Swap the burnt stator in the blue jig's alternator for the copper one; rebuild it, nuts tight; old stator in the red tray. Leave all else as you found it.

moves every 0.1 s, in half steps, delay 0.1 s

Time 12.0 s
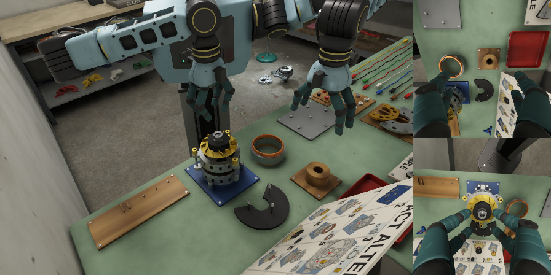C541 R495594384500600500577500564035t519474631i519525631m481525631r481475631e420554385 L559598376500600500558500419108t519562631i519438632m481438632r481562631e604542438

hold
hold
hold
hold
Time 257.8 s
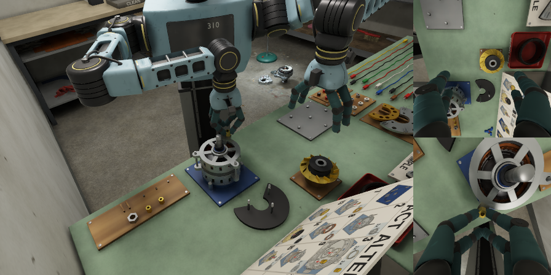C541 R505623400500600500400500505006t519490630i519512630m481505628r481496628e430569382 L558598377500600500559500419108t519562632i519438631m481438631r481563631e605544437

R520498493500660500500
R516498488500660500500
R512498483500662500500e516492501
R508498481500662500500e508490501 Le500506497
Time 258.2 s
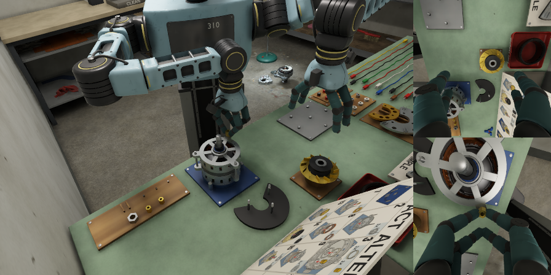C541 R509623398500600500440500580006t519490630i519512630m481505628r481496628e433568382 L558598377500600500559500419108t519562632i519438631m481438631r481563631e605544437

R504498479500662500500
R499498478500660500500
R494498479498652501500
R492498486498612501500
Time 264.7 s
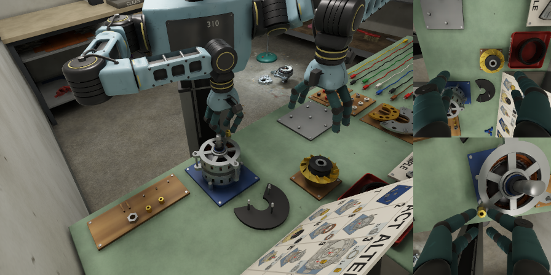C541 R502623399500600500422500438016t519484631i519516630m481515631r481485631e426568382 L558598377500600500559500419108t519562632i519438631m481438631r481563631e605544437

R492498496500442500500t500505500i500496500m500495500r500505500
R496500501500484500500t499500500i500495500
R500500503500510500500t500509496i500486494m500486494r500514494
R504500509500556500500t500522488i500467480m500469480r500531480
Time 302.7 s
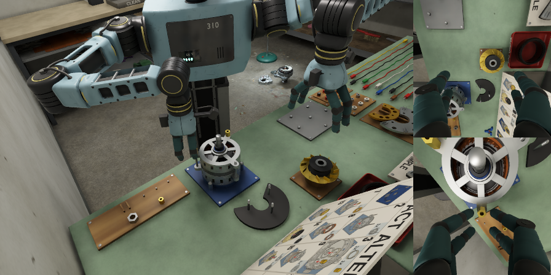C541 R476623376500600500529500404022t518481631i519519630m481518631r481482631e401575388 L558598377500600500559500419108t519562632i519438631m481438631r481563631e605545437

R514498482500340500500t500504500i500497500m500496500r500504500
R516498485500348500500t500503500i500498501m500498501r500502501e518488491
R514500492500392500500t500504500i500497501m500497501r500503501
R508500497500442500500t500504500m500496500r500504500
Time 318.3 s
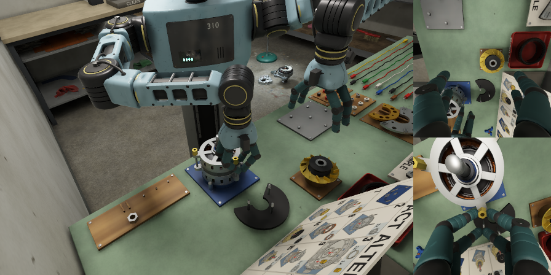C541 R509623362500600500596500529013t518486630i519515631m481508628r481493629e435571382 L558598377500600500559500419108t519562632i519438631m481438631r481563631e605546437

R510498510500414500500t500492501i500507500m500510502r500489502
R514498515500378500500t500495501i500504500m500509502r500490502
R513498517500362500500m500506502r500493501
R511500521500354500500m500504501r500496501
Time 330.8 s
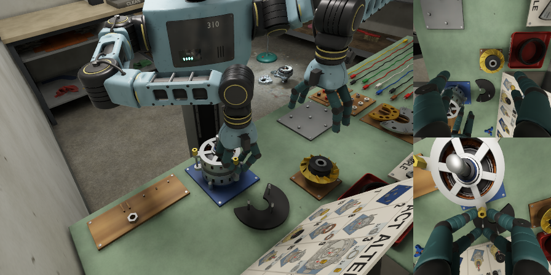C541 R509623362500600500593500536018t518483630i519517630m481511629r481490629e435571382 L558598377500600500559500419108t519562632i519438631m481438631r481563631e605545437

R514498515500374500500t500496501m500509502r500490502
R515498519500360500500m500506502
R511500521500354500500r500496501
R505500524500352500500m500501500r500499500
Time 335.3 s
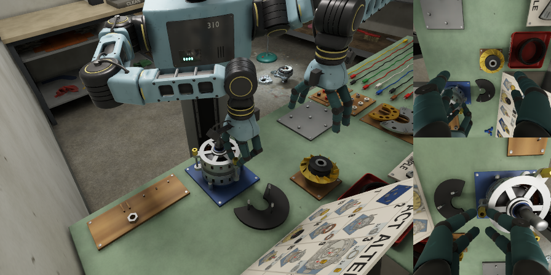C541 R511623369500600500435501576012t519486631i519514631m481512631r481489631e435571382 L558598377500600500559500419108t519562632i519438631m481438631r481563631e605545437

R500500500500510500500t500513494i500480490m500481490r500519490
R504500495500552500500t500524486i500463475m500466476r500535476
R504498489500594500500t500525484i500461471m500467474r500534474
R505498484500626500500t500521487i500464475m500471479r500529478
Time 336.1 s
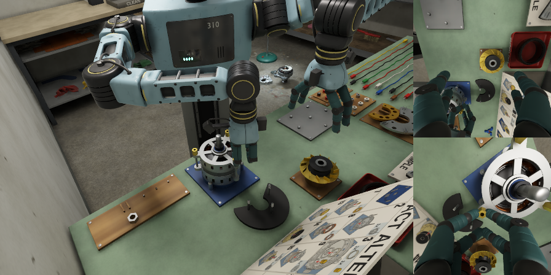C541 R512623365500600500515500599006t519489630i519511630m481505628r481495629e438571383 L558598377500600500559500419108t519562632i519438631m481438631r481563631e605545437

R484496482498648501500
R482496486500648500500i500458466r500536469
R480496490500640500500t500521488i500466477m500472479r500529478
R484496495500600500500t500508496i500487494m500489494r500511494
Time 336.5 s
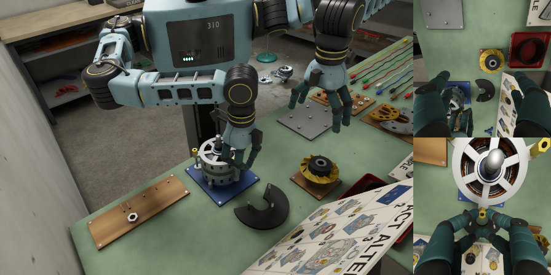C541 R510623362500600500582500557006t519489630i519511630m481505628r481495629e436571382 L558598377500600500559500419108t519562632i519438631m481438631r481563631e605545437

R492496499500552500500t500499500i500501500m500501500r500499500
R496498501500514500500t500497500i500503500m500503500r500497500
R500498503500490500500t500496500i500505500m500504500r500495500
R505498506500448500500t500492500i500508500m500511501r500489501
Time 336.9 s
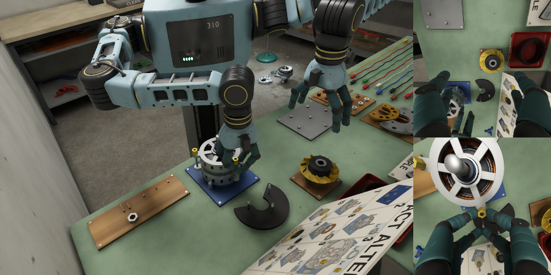C541 R509623362500600500596500529012t519486630i519514631m481508629r481492629e435571382 L558598377500600500559500419108t519562632i519438631m481438631r481563631e605545437

R510500510500406500500t500493501i500506500m500511502r500489502
R514500515500374500500t500496501m500509502r500491502
R513500517500360500500m500506501r500494501
R511498521500354500500
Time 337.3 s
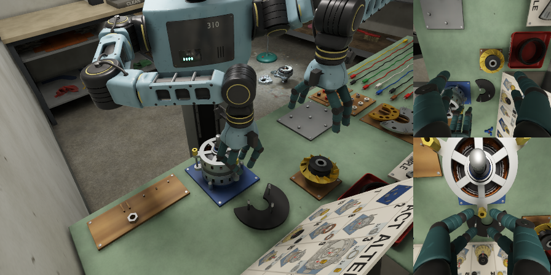C541 R511623363500600500571500571025t519479631i519520631m481518631r481482631e437571383 L558598377500600500559500419108t519562632i519438631m481438631r481563631e605545437

R505498524500352500500m500501500r500501500
R501498524499352498500t499507498i500489497m500488497r500512497
R497498525499352498500t499504500i500496500m500496500r500504500
R493500523499352498500t500504501i500497501m500497501r500504501
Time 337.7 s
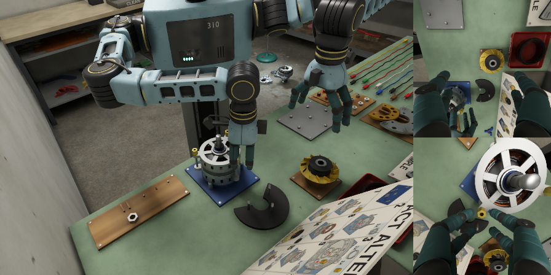C541 R512623366500600500498500600018t519482630i519516630m481515630r481485630e437571383 L558598377500600500559500419108t519562632i519438631m481438631r481563631e605545437

R490500523500360500500t500502501i500498501m500498501r500502501
R491500517500402500500t500504501i500497501r500504501
R494498509500448500500t500505500i500496500m500496500r500504500
R498498504500486500500t500505500i500495500m500496500
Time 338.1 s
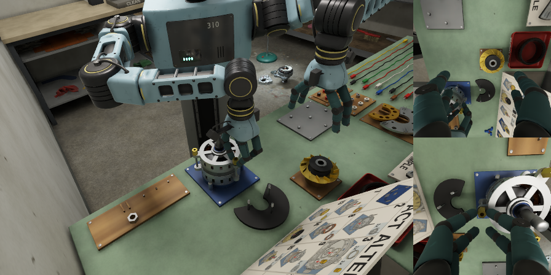C541 R511623369500600500435500576012t519486632i519514631m481513631r481488631e436570382 L558598377500600500559500419108t519562632i519438631m481438631r481563631e605545437

R500498500500510500500t500515493i500478489m500479490r500522489
R501500494500552500500t500526483i500461472m500464473r500537472
R504500489500594500500t500527482i500460469m500466472r500535471
R505498484500626500500t500522487i500466477m500472480r500528479
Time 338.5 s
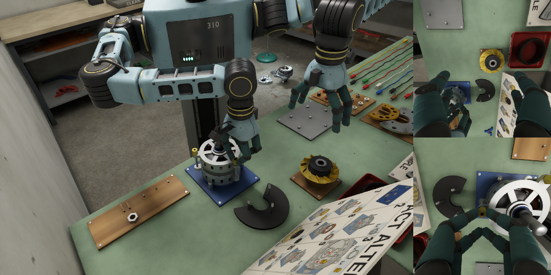C541 R512623369500600500443500582006t518489630i519512631m481505628r481496629e436571382 L558598377500600500559500419108t519562632i519438631m481438631r481563631e605545437

R503496480500640500500t500523486i500464474m500471478r500529477
R497496480500646500500t500525485i500462471m500469475r500532474
R493496478498648501500t500526484i500461470m500468474r500533473
R488498481498648501500
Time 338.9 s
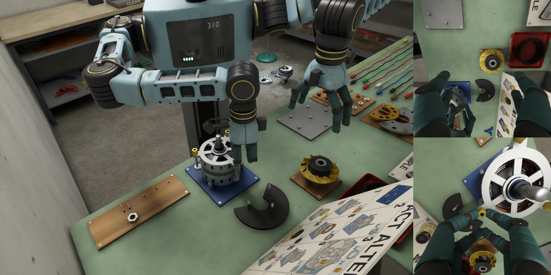C541 R512623365500600500515500599006t518489630i519511630m481505628r481496629e438571383 L558598377500600500559500419108t519562632i519438631m481438631r481563631e605545437

R484498482498648501500
R482496486500648500500
R479496489500642500500
R484496495500604500500
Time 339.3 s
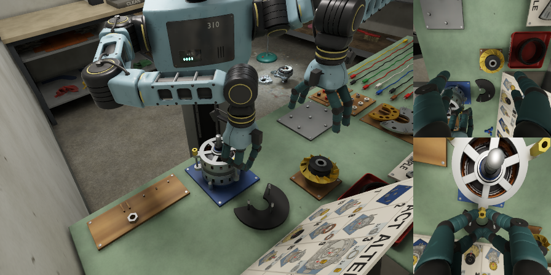C541 R510623362500600500582500557006t518489630i519511630m481505628r481496629e436571382 L558598377500600500559500419108t519562632i519438631m481438631r481563631e605545437

R489496499
hold
R497496502500508500500
hold
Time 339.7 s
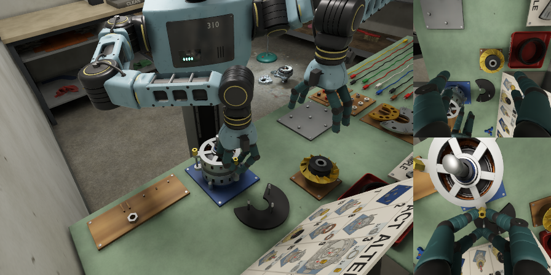C541 R509623362500600500597500525006t518489630i519511630m481505628r481496629e435571382 L558598377500600500559500419108t519562632i519438631m481438631r481563631e605545437

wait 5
R500494503
hold
hold
R500494503500496500500t500520489i500468479m500474482r500526481
R500494503500492500500t500507497i500488495m500490495r500510495
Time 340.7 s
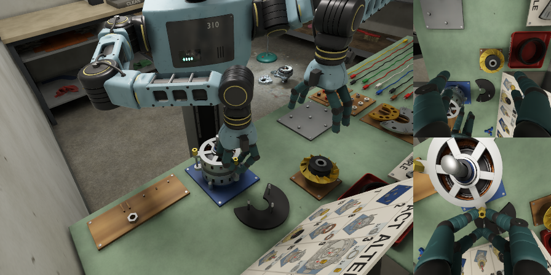C541 R509623362500600500597500525006t518489630i519511630m481505628r481496629e435571382 L558598377500600500559500419108t519562632i519438631m481438631r481563631e605545437

R501494504500490500500t500499500i500501500m500501500r500499500
R501494504500482500500t500497500i500503500m500503500r500497500
R505496506500446500500t500496500i500505500m500505500r500496500
R510498510500406500500t500492500i500509500m500510501r500489501
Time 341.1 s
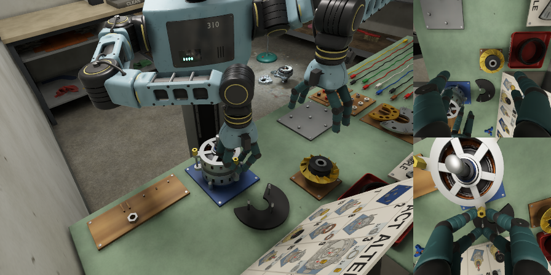C541 R510622362500600500593500536013t518485630i519514631m481509629r481492629e436571382 L558598377500600500559500419108t519562632i519438631m481438631r481563631e605545437

R514500515500374500500i500507500m500511501r500488501
R513500517500360500500t500497500i500504500m500509501r500490501
R510500520500354500500m500505501r500494501
R505498524500354500500t500503500i500498500m500501501r500499501
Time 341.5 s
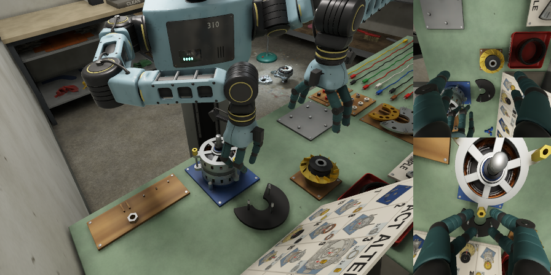C541 R512622364500600500547500589026t518479631i519521631m481519630r481481630e438570383 L558598377500600500559500419108t519562632i519438631m481438631r481563631e605545437

R502498526500352500500t500507498i500487496m500489497r500512496
R497498525500352500500t500503501i500496501m500497501r500504501
R493500523500352500500t500503501i500497501m500498501r500503501
R490500523499360498500t500502502i500499502m500499502r500501502
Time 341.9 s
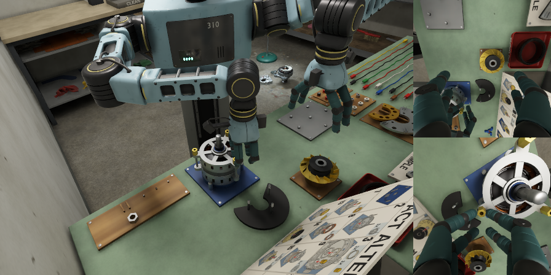C541 R512622368500600500468500595015t518484631i519515631m481515630r481486631e437570383 L558598377500600500559500419108t519562632i519438631m481438631r481563631e605545437

R491500517499402498500t500504500i500496500m500497500r500504500
R493498510500448500500t500505500i500495500m500496500r500504500
R498498504500486500500t500509496i500487494m500488495r500512495
R500498500500510500500t500523487i500467479m500469480r500531480
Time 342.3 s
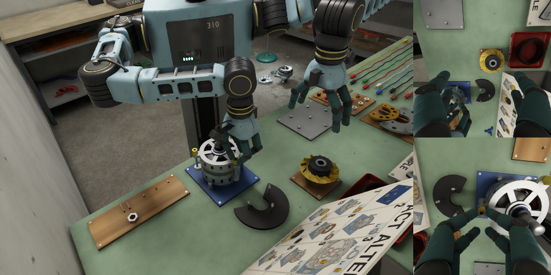C541 R511622370500600500432500574009t518487631i519513631m481510630r481491630e436570382 L558598377500600500559500419108t519562632i519438631m481438631r481563631e605545437

R502498493500552500500t500532477i500455461m500459464r500541463
R504498489500594500500t500529481i500457465m500465471r500535470
R505498484500626500500i500457464m500465471r500535470
R503498480500640500500t501530480i500456461m500464468r500536467
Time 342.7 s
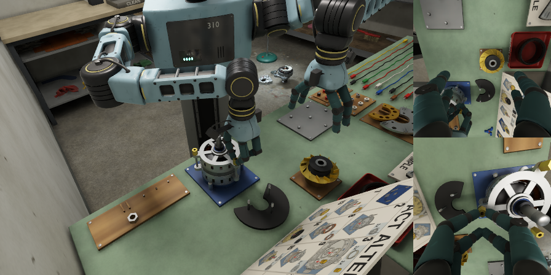C541 R512623368500600500466500594006t518489630i519512631m481505627r481496628e437570383 L558598377500600500559500419108t519562632i519438631m481438631r481563631e605545437

R497498480500646500500
R493496480500648500500
R488496481498648501500
R483496485498648501500
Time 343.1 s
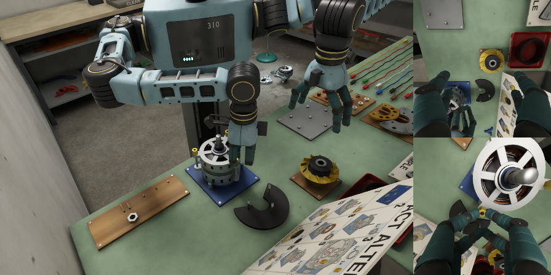C541 R512623364500600500544500590006t519489630i519511631m481505627r481496628e438570383 L558598377500600500559500419108t519562632i519438631m481438631r481563631e605545437

R480498487498648501500
R478498491500640500500t500524486i500463473m500470478r500530477
R483496498500600500500t500509496i500486493m500489494r500511494
R491496502500552500500t500499500i500501500m500501500r500499500
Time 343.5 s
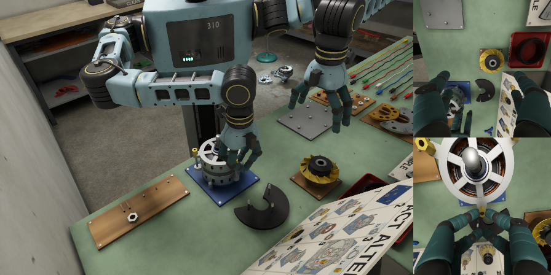C541 R510623362500600500593500536007t519489630i519512631m481506628r481495628e436571382 L558598377500600500559500419108t519562632i519438631m481438631r481563631e605545437

R495498504498514501500t500497500i500503500m500503500r500497500
R499498506498490501500t500496500i500505500m500504500r500496500
R505498506500448500500t500492500i500508500m500509501r500490501
R510498510500406500500t500492500m500510502r500489502
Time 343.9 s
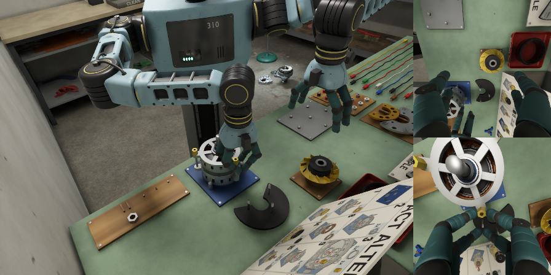C541 R510622362500600500593501536018t519483630i519517631m481511628r481490628e436570382 L558598377500600500559500419108t519562632i519438631m481438631r481563631e605545437

R513500513500374500500t500496500i500504500m500509502r500490502
R513500517500360500500t500499501m500506502
R511500521500354500500r500496501
R508498524500352500500t500503501i500498500m500500501r500500501
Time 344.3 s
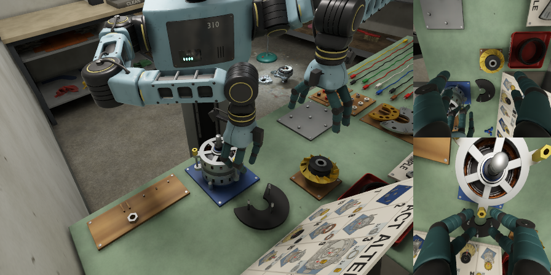C541 R512623364500600500547500588026t519479631i519521631m481519631r481481630e438570383 L558598377500600500559500419108t519562632i519438631m481438631r481563631e605545437

R502498526500352500500t500508497i500487496m500488496r500512496
R497498525500352500500t500505500i500496500m500496500r500504500
R491498524500352500500t500504501i500497501m500497501r500503501
R489498521500360500500t500502501i500499502m500499502r500500502
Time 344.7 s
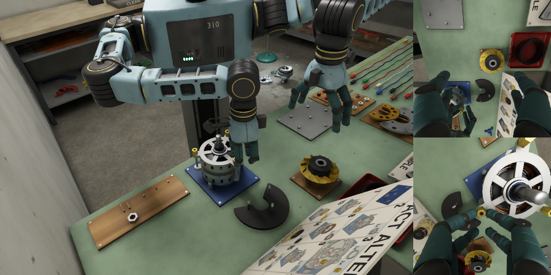C541 R512623368500600500468500595014t519484631i519515630m481514630r481486630e437570383 L558598377500600500559500419108t519562632i519438631m481438631r481563631e605545437

R491500517502402499500t500505500i500497501m500497501r500503501
R494500509502448499500t499500500i500495500m500496500r500504500
R498500504500486500500t500514494i500478490m500480490r500520490
R500498500500510500500t500528483i500461471m500463472r500537472
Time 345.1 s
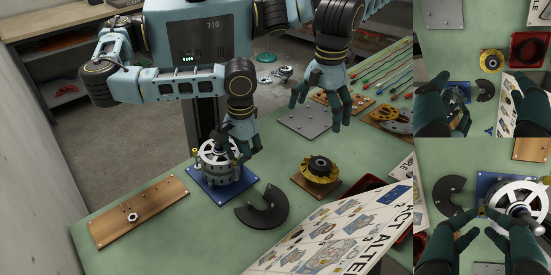C541 R511623370500600500432500574009t518487631i519512631m481507629r481492629e436570382 L558598377500600500559500419108t519562632i519438631m481438631r481563631e605545437

R504498495500552500500t500528482i500461469m500466472r500534472
R506498488500594500500t500521488i500468478m500475482r500525483
R505498484499626498500t500515493i500476486m500483490r500517490
R503498480499640498500t500519490i500470480m500478485r500522485
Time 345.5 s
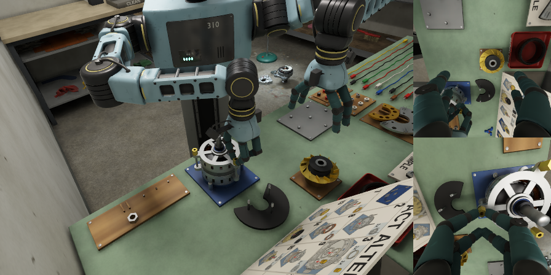C541 R512623368500600500466500594007t519489630i519511631m481505628r481495628e437570383 L558598377500600500559500419108t519562632i519438631m481438631r481563631e605545437

R497498480499646498500t500523487i500465475m500473480r500527480
R493498480500648500500t500526484i500461470m500469475r500531475e506512501
R488498481500648500500t500529481i500458464m500465469r500535470e500510500
R484498482500648500500t500532478i500456459m500462464r500537465
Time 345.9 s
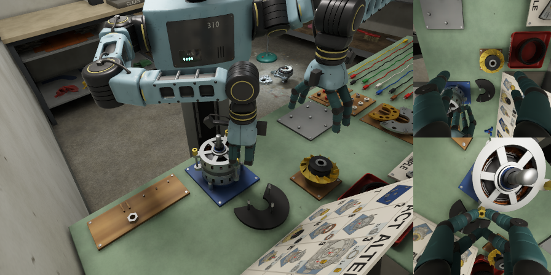C541 R512623364500600500544500590006t518489630i519511630m481505628r481495628e437571383 L558598377500600500559500419108t519562632i519438631m481438631r481563631e605545437

R480496487500648500500
R480496490500642500500t500532477i500456458m500462463r500538464
R484496495500604500500
hold
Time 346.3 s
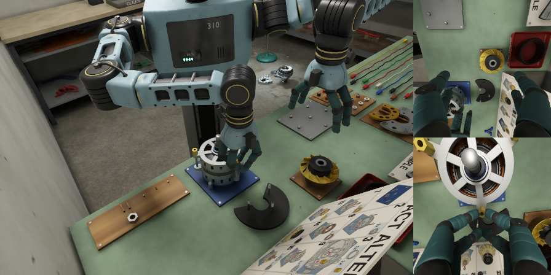C541 R510623362500600500594500535006t518489629i519511630m481504628r481495628e435572382 L558598377500600500559500419108t519562632i519438631m481438631r481563631e605545437

Rt501532477i500455457r500538463
hold
hold
Ri500455456m500462462r500538462
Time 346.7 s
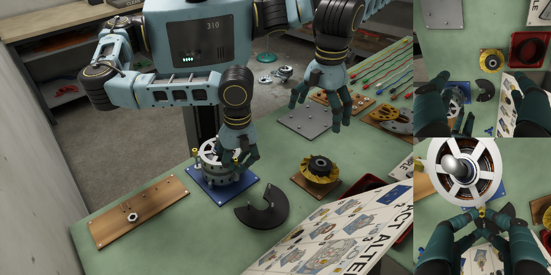C541 R509623361500600500597500525006t519489629i519511630m481504628r481495627e435572382 L558598377500600500559500419108t519562632i519438631m481438631r481563631e605545437

Rt500526484i500462470m500468473r500532474
R498496504501496502500t500510496i500485493m500487493r500512493
R498496504501492502500t500499500i500501500m500501500r500499500
R499498506500490500500t500497500i500503500m500503500r500497500
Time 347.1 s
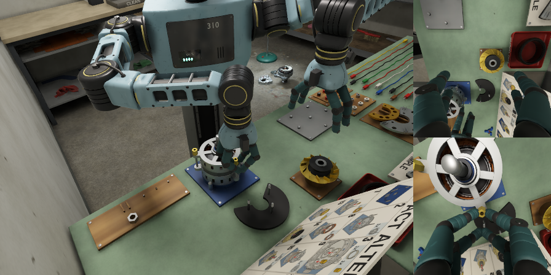C541 R509623362500600500597500526009t519488630i519512631m481505628r481494628e435572382 L558598377500600500559500419108t519562632i519438631m481438631r481563631e605545437

R501498504500480500500t500495500i500504500m500505500r500496500
R505498506500446500500t500492501i500508500m500510502r500490502
R510500510500406500500t499492500m500511502r500489502
R514500515500374500500t499497500m500509502r500491502
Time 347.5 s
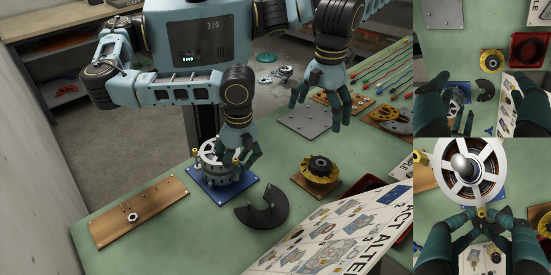C541 R510623362500600500587500549024t519479631i519519631m481514630r481485629e436571382 L558598377500600500559500419108t519562632i519438631m481438631r481563631e605545437

R515500519500360500500t500500501i500502500m500506501r500494501
R511498521500354500500t500501501m500504501
R507498522500354500500t500503501i500498500m500500501r500500501
R501498524499352498500t500507498i500488497m500488497r500511497
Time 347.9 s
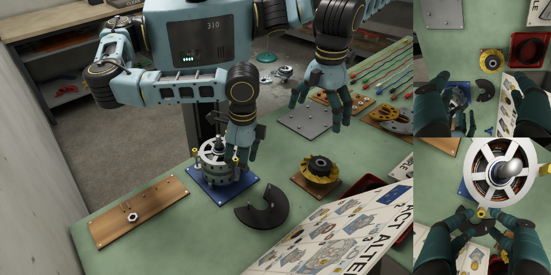C541 R512623365500600500528500596025t519480631i519521631m481520631r481480630e438571383 L558598377500600500559500419108t519562632i519438631m481438631r481563631e605545437

R497498525499352498500t500505500i500496500m500496500r500503501
R491498524500352500500t500505500i500497501m500496501r500503501
R489500521500360500500t500501501i500498502m500498502r500501502
R491500517500400500500t500498500i500497501m500497501r500504501
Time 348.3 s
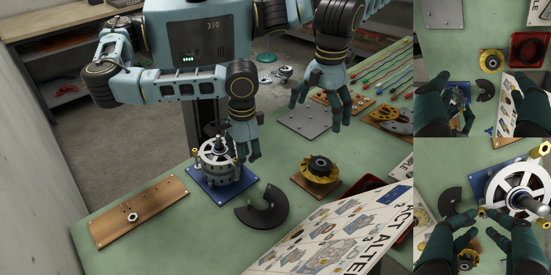C541 R512623369500600500450500587014t519485631i519515631m481513631r481485631e436570382 L558598377500600500559500419108t519562632i519438631m481438631r481563631e605545437

R494500509500448500500i500495500m500496500r500505500
R498498504500486500500t500517493i500477488m500477488r500522488
R500498500500512500500t500532482i500460469m500461469r500539470
R502498493500552500500t500537474i500453452m500458455r500542456
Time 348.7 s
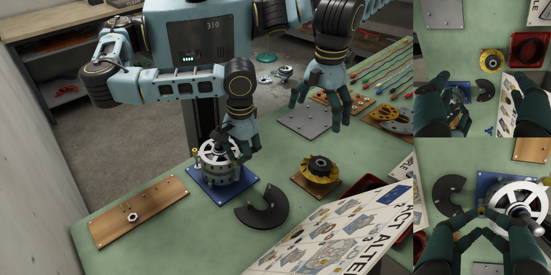C541 R511623370500600500433500575007t518488630i519511631m481504628r481495628e436570382 L558598377500600500559500419108t519562632i519438631m481438631r481563631e605545437

R506498488500594500500t500533477i500455456m500461461r500539462
R505498484500626500500t500532478i500455458m500462463r500538464
R503498480499640498500i500456460m500463464
R497498480499646498500t500531479i500456459r500537465
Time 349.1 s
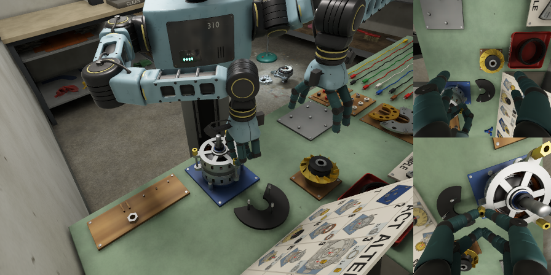C541 R513623367500600500485500599006t518489629i519511631m481504628r481495628e437571383 L558598377500600500559500419108t519562632i519438631m481438631r481563631e605545437

R493498478498648501500
R488498481500648500500
R484498482500648500500
R479498486500648500500
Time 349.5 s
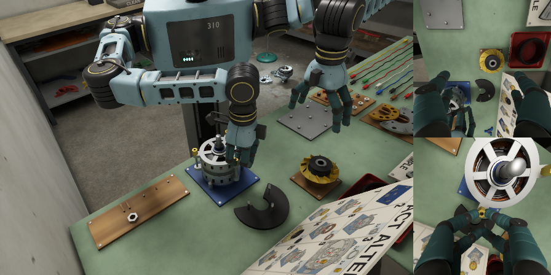C541 R512623363500600500561500579006t518489629i519510630m481504628r481495628e437571383 L558598377500600500559500419108t519562632i519438631m481438631r481563631e605545437

R477498490500640500500
R484498495498604501500
hold
R494498502
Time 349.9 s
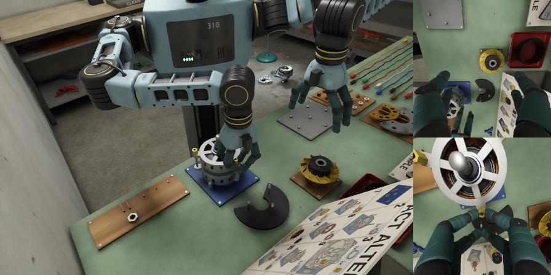C541 R509623362500600500596500528006t518489629i519511631m481504628r481495628e435571382 L558598377500600500559500419108t519562632i519438631m481438631r481563631e605545437

R497498502500508500500
hold
hold
R498498504500496500500t501526484i500461469m500468473r500532473
R498498504500492500500t500511495i500483491m500486492r500514492
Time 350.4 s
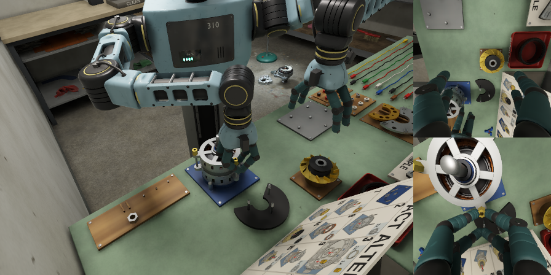C541 R509623362500600500597500525006t518489629i519511631m481504628r481495628e435571382 L558598377500600500559500419108t519562632i519438631m481438631r481563631e605545437

R498498504500488500500t500499500i500501500m500501500r500499500
R501498504500480500500t500497500i500503500m500503500r500497500
R505498506500444500500t500495500i500504500m500504500r500496500
R510498510500404500500t500492500i500508499m500511501r500490501
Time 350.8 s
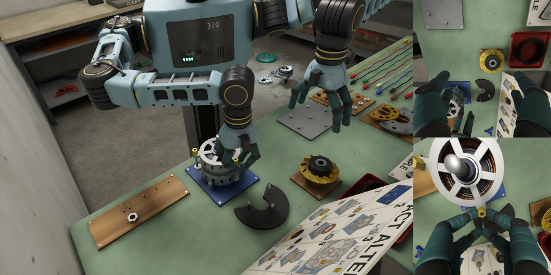C541 R509623362500600500595500533012t518486630i519514631m481507629r481492628e436571382 L558598377500600500559500419108t519562632i519438631m481438631r481563631e605545437

R514498515500370500500t500493501i500507500m500512502r500489502
R515500519500354500500t500497501m500510502r500491502
R511500521500348500500r500494501
R507500525500348500500t500503500i500498500m500501501r500499501
